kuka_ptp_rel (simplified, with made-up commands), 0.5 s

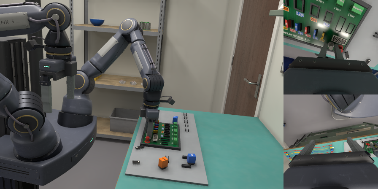R joints -35 -26 -11 115 -23 99 24, 219 -261 282, 0 0 -100, 0 100 0, 110. L joints 7 36 29 111 -46 54 -108, 414 120 42, 0 0 -100, 35 -94 0, 25. Torso joints 500. Base. Camera 570 -862 526, -19 93 -30, 97 22 7

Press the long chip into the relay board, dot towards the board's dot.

L: PTP_REL {A1 -10.17, A2 0.96, A3 -1.87, A4 -1.28, A5 2.94, A6 1.20, A7 20.87}
